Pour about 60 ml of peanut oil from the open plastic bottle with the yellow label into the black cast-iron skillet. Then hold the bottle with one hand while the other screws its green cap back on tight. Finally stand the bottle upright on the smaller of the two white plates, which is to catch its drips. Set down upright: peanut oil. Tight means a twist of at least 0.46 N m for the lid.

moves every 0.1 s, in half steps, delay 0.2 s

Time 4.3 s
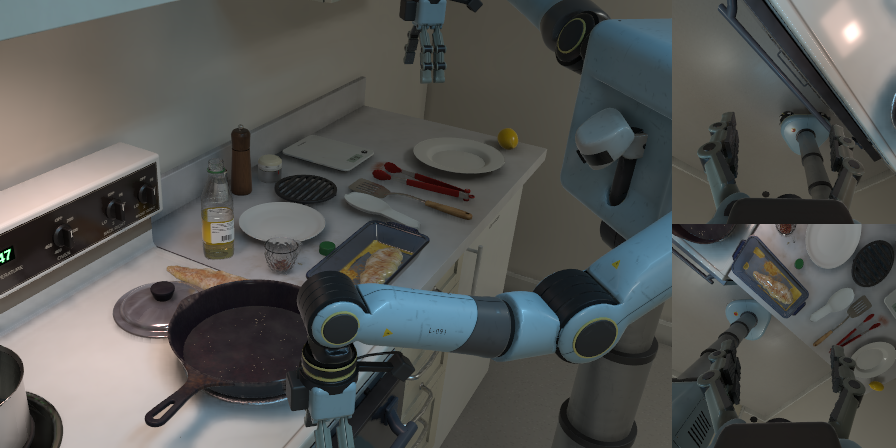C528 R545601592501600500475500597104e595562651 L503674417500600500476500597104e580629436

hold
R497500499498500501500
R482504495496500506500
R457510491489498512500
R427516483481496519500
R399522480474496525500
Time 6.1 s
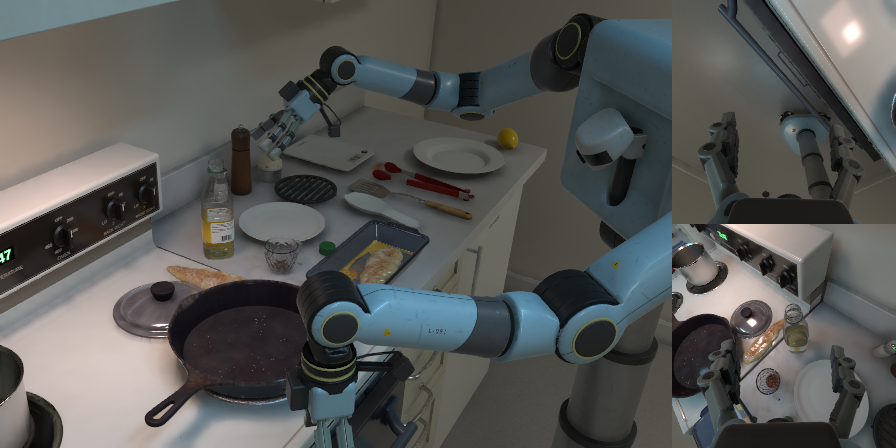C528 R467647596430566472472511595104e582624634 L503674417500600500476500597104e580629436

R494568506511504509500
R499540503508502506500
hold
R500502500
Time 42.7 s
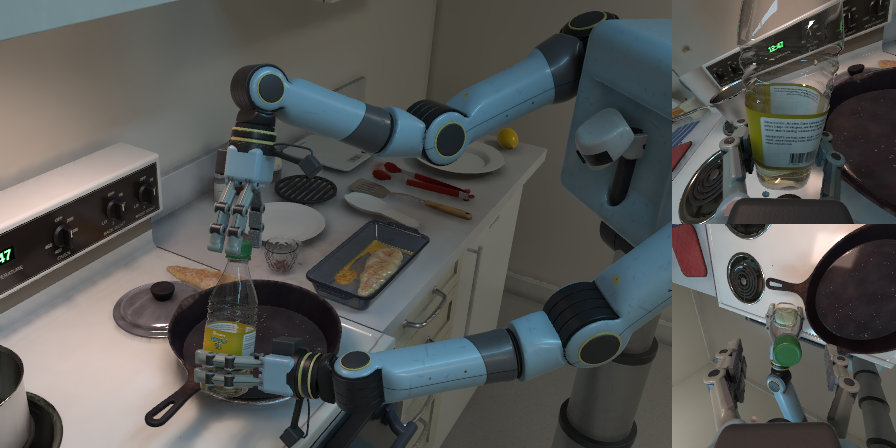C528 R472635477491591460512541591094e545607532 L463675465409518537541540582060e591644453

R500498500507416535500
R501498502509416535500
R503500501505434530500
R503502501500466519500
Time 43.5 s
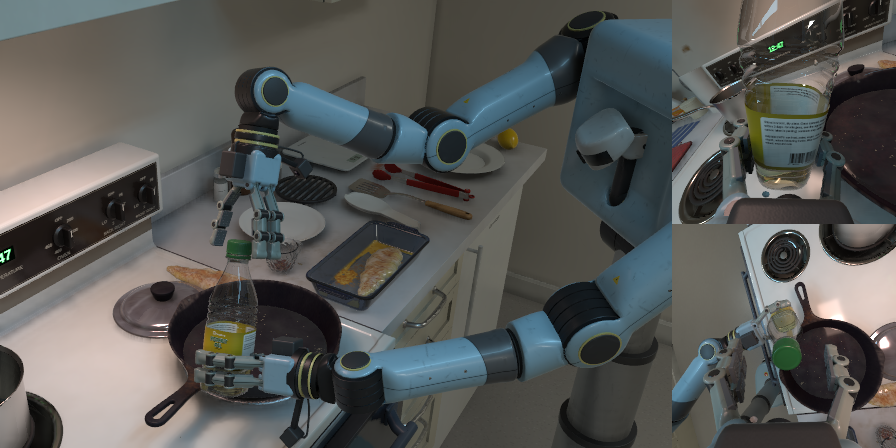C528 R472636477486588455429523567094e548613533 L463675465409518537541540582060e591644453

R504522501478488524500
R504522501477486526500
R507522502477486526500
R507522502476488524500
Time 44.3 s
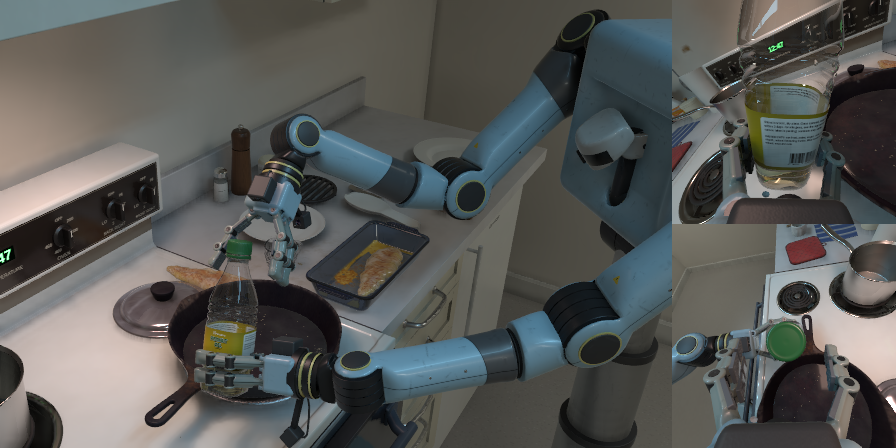C528 R473646477469560426412512547094e562638542 L463675465409518537541540582060e591644453

R492530475470500518500
R491532471469502516500
R488530468473504513500
R487528466478502511500
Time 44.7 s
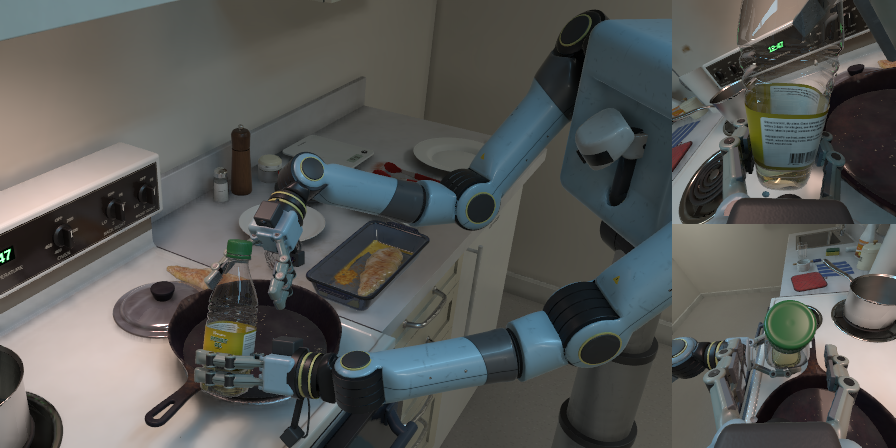C528 R472652473464541416411510544094e566643545 L463675465409518537541540582060e591644453

R487522466485502507500
R488514470491502505500
R490506474
R494504481
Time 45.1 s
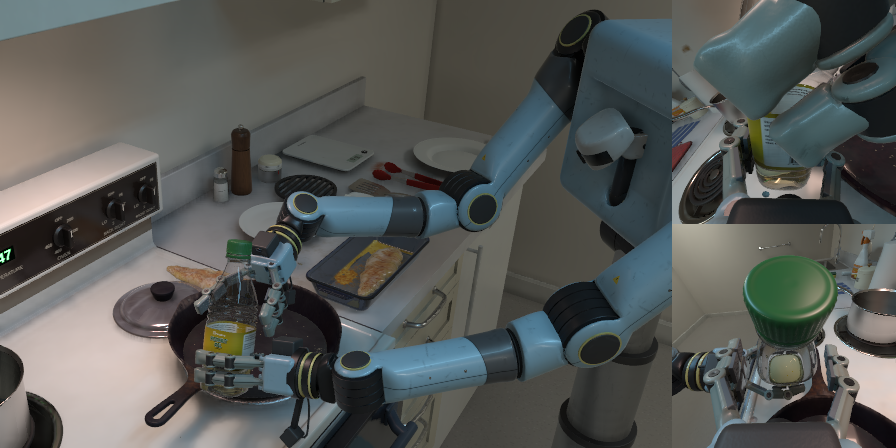C528 R469657466460526412411510544094e567643544 L463675465409518537541540582060e591644453

R499500490
hold
hold
R500500500
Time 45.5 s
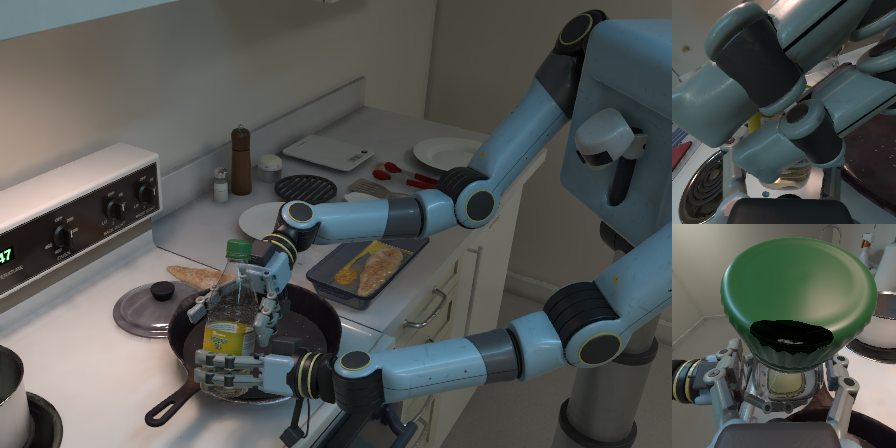C528 R468658463459525412411510544094e565641541 L463675465409518537541540582060e591644453

R500500500
hold
R503500501500500500467
hold
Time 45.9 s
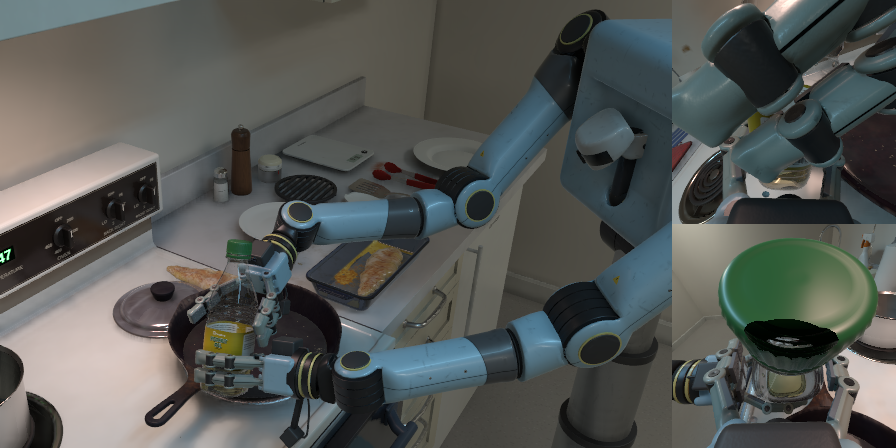C528 R467658463459525412411510544094e565641541 L463675465409518537541540582060e591644453

hold
R500498500
hold
hold
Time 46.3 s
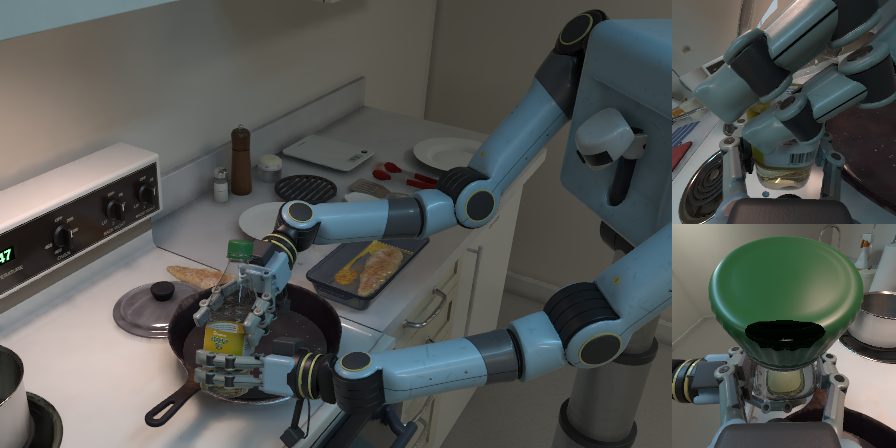C528 R467658463459525412411510544066e565641542 L463675464409518537541540582060e591644452

hold
hold
R502500499500500500494
hold
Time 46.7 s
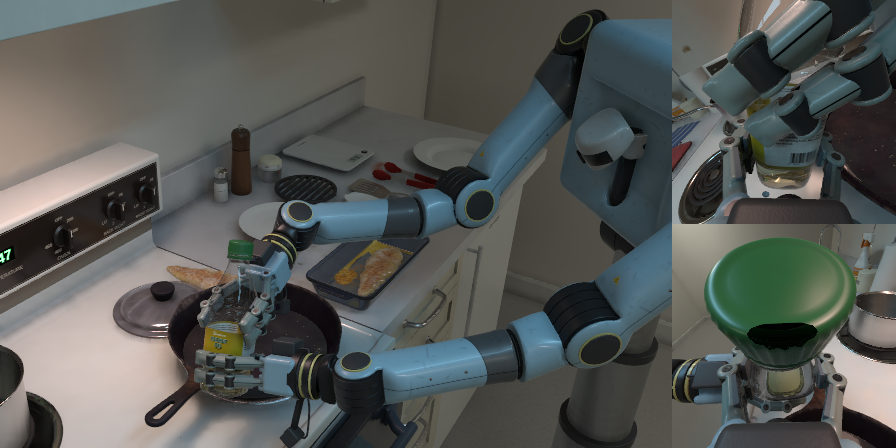C528 R467658463459525412411510544063e565641542 L463675465409518537541540582060e591644452

hold
hold
hold
L501498502500500500533
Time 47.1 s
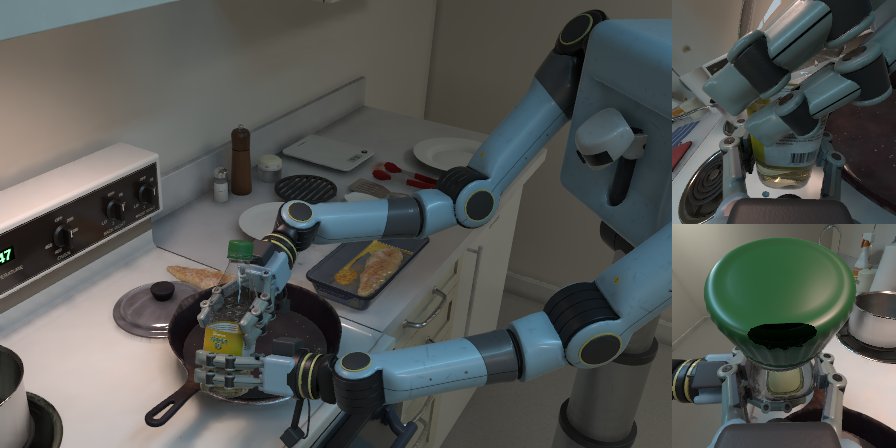C528 R467658463459525412411510544063e565641542 L463675465409518537541540582060e591644452

hold
R501498497
hold
hold
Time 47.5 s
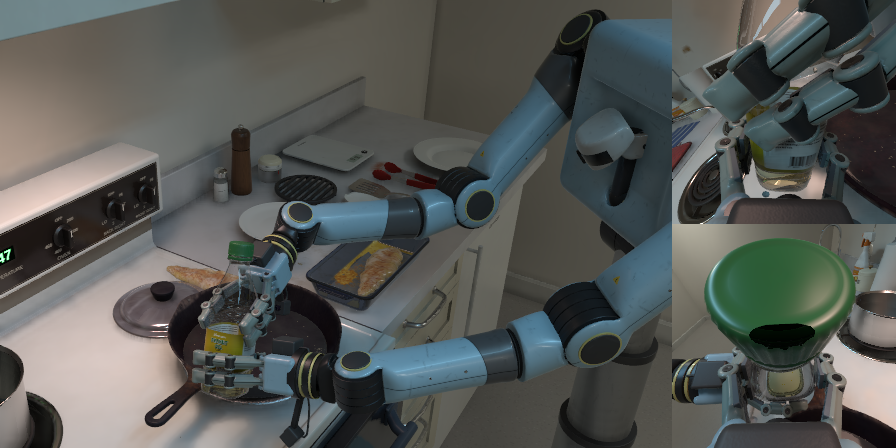C528 R468659463459525412411510544062e565641541 L463675465409517537541540582078e591644453

hold
L506498498
L513496496
R502498508 L526496490
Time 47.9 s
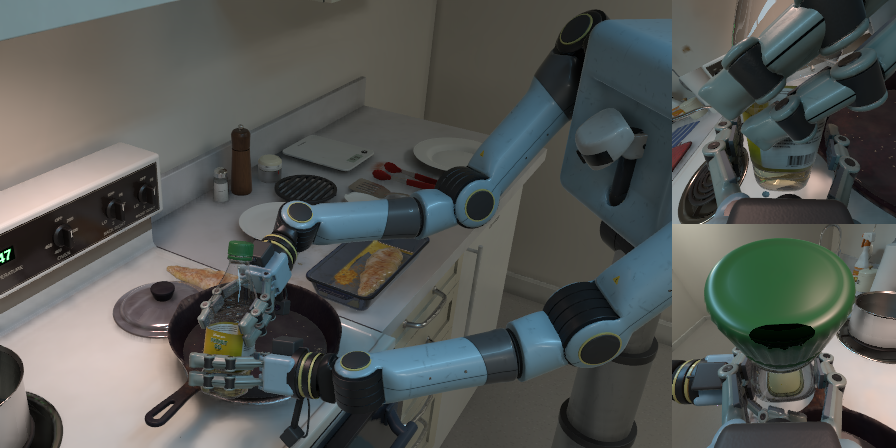C528 R467658463459525412411510544062e565641541 L463674465409518537541540582096e592644453

R504496518 L539490485
R503494535502502499500 L555488480
R503492556504502499500 L566486477
R506492576506502498500 L567486474
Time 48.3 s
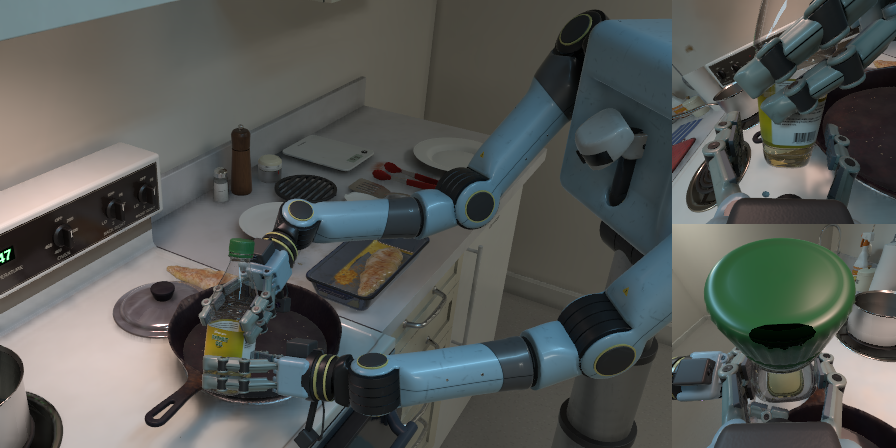C528 R468658466459526413411510545062e566642544 L471673461409518537541540582096e601651453

R507490592506502498500 L560486479
R506490603508502498500 L545488483
R505490606508502498500 L530492490
R505492606506502498500 L517496494
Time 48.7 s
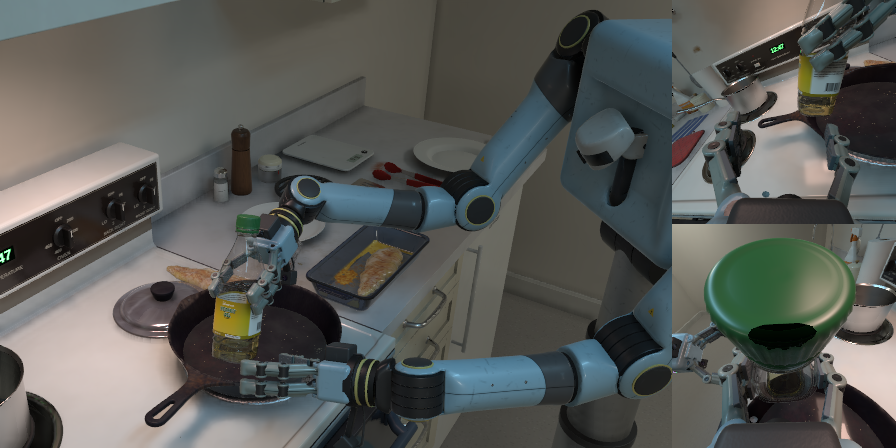C528 R469656483458530415412509546062e568647551 L483671457409518537541540582096e611657453

R505496606506502498500
R505498606508502498500
R505496606508502499500
R505498608508502498500
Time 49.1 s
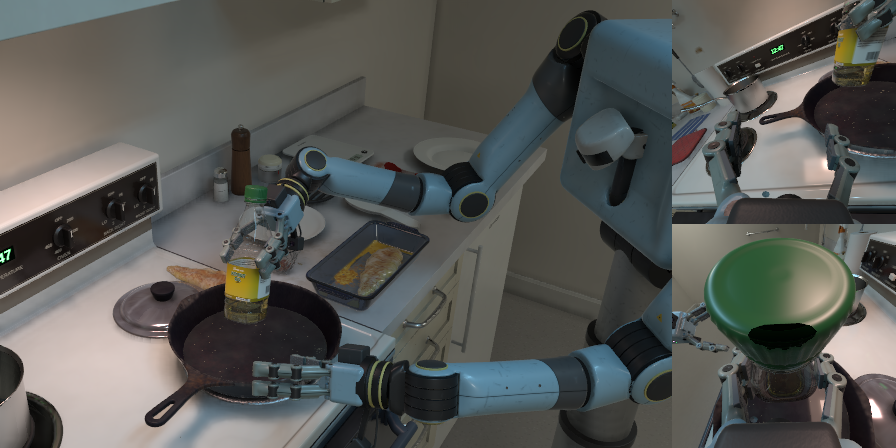C528 R470655508457537417413508549062e570651572 L486670456409518537541540582096e615658452

R505498608508502498500
R505500608508504498500
R505500606508504498500
R506500605508502499500
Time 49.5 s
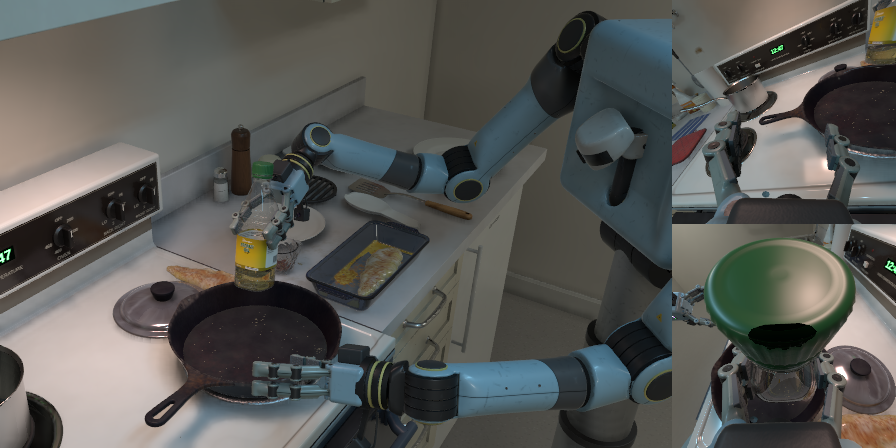C528 R472655531456542421414506551062e572649591 L485670456409518537541540582096e615658452

R505500608508502499500
R505502608506502498500
R505502608506504498500
R506504605508504498500
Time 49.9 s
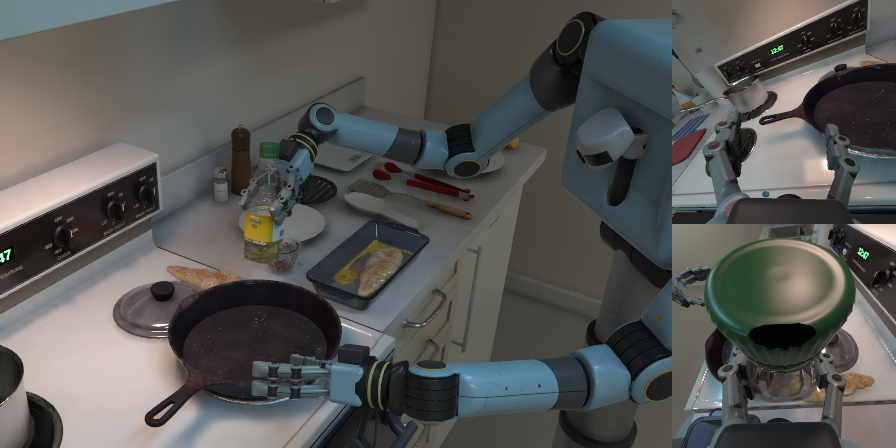C528 R473656554456547424415505552062e575643610 L485670456409518537541540582096e615658452

R506504605510502497500
R506506605508502498500
R505506606508504499500
R506508605508504499500
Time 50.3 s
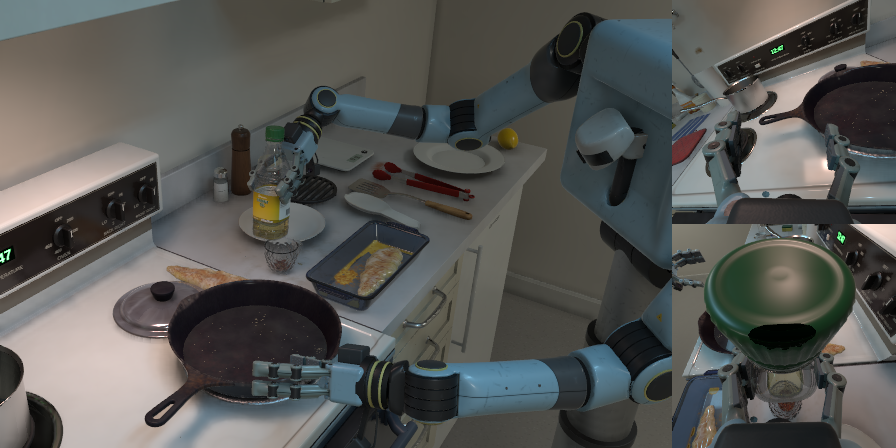C528 R474657577455552427416503554062e579634624 L485670456409518537541540582096e615658452

R506508603508502498500
R506510603508502498500
R506512603510504497500
R507518594508504498500
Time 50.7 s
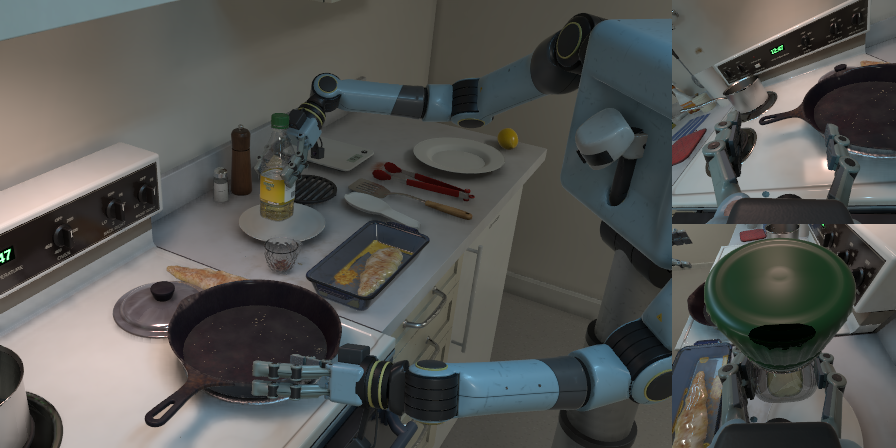C528 R476659600455557431417501556062e581625632 L486670456409518537541540582096e615658452

R507526582506502498500
R503534562506502498500
R500538540
R502536520504502499500
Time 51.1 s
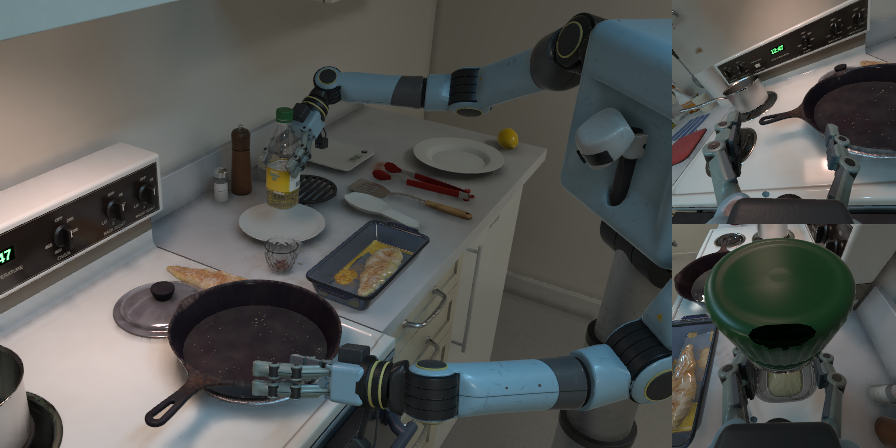C528 R477664617454560434418500557062e580622634 L486670456409518537541540582096e615658452

R502526506
R502516499
hold
R500500500
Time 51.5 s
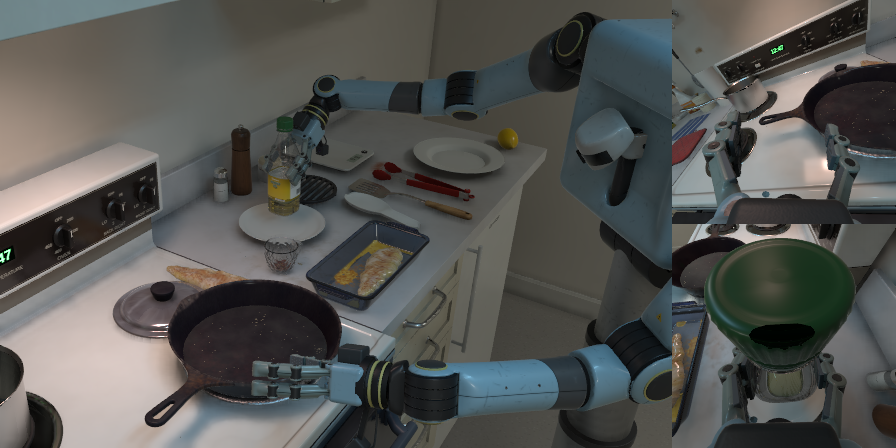C528 R477671621454562436419500558062e578623632 L486670456409518537541540582096e615658452

hold
hold
hold
hold
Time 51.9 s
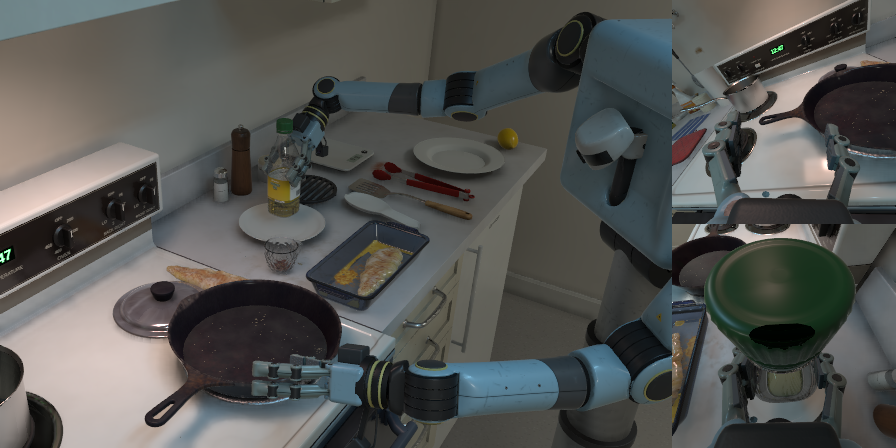C528 R477671621454562436419500558062e577624632 L485670456409518537541540582096e615658452

L501498497
hold
hold
hold
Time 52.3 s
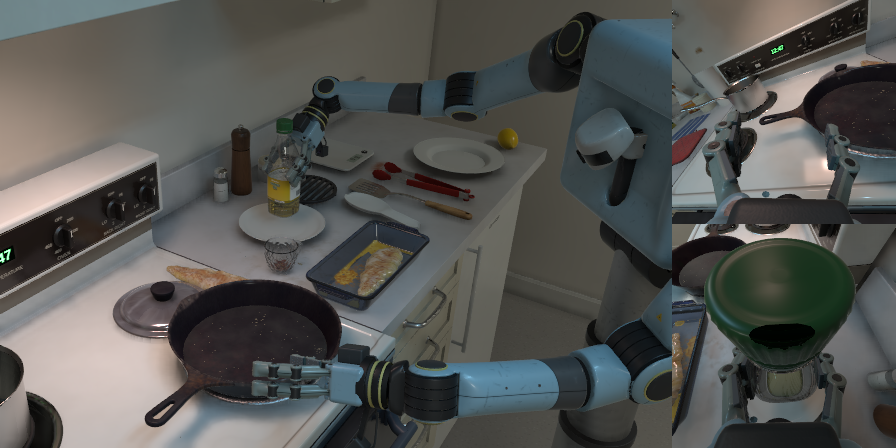C528 R477671621454562436419500558062e577624632 L486670455409518537541540582096e615658452

R502506499
R502514499
R502524499499500503500
R502532499
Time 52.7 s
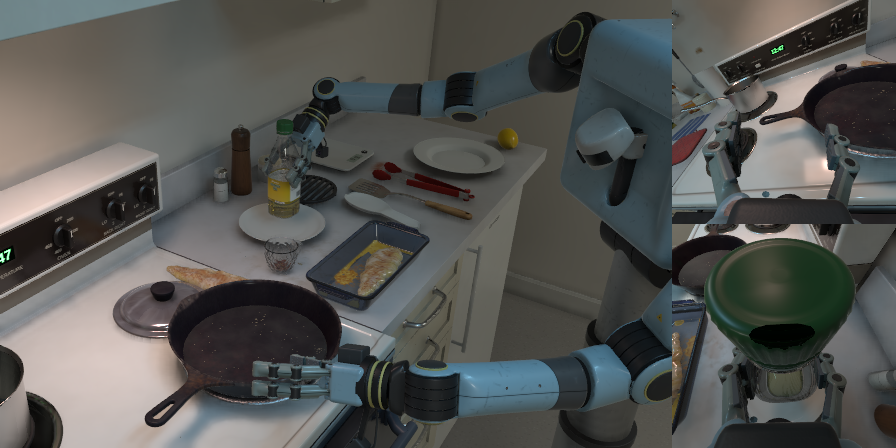C528 R477673621454562436419500558062e577624631 L486670455409518537541540582096e615658452

R503530501499500503500
R500524500
R500516500
R500508500
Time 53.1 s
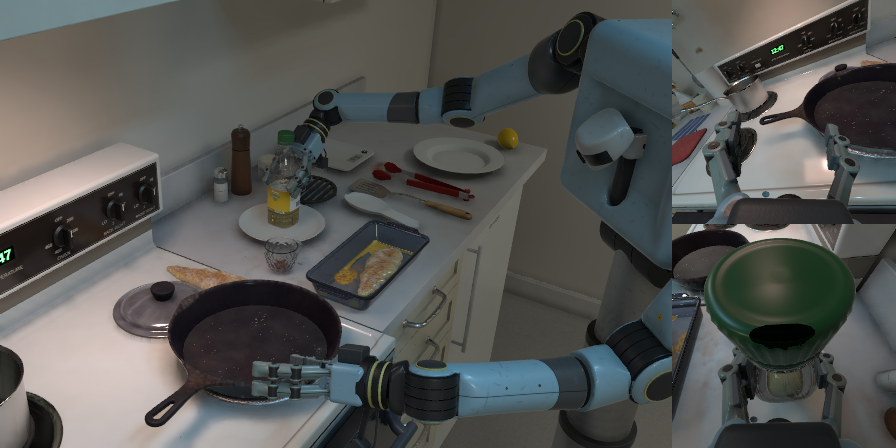C528 R477679621453560435419499558062e575626628 L486670455409518537541540582096e615658452

R503504501
hold
hold
R503504501500500500532
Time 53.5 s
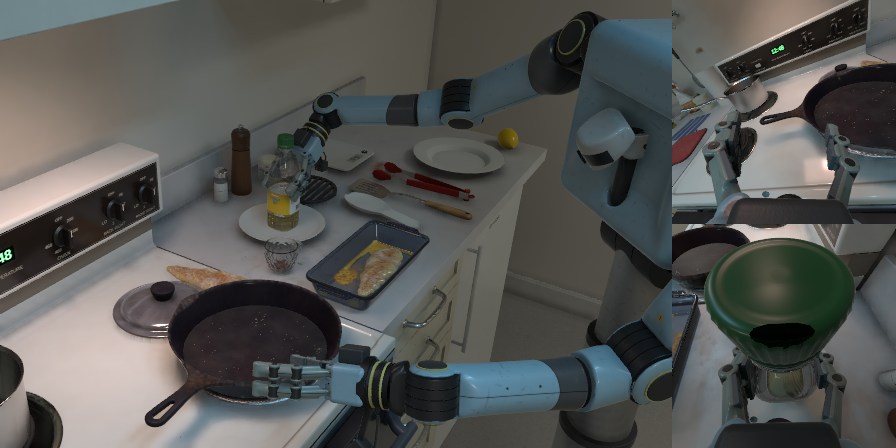C528 R477680620453560435419498558062e575627628 L486670455409518537541540582096e615658452

hold
R500502500
hold
hold
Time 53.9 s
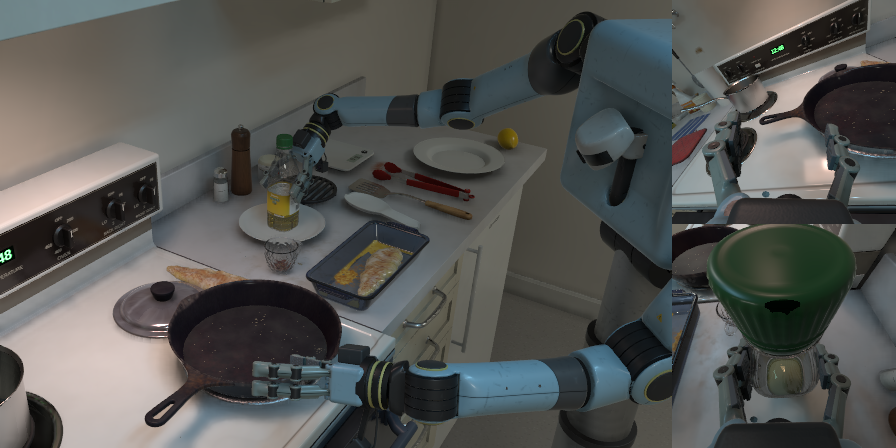C528 R477681621453560435419499558080e575627628 L486670455409518537541540582096e615659452

hold
R503496503
R507492508
R514484518
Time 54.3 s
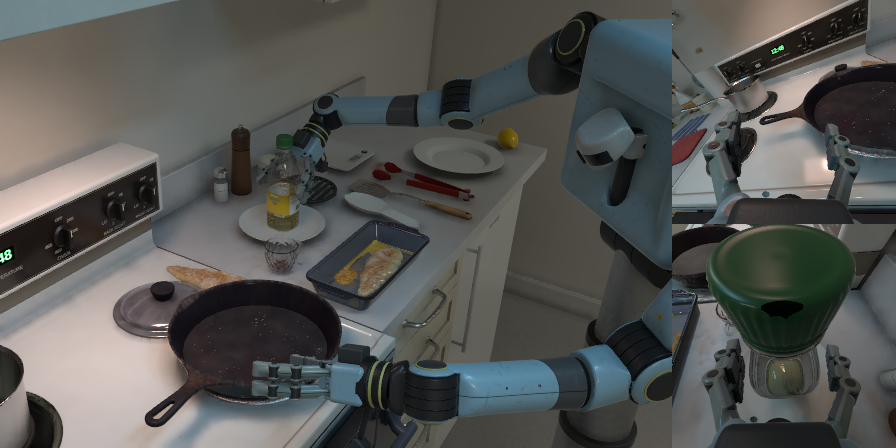C528 R477680621453560435419499558096e575627628 L485670455409518537541540582096e615658452

R522474531
R531464543
R535456550
R537454549
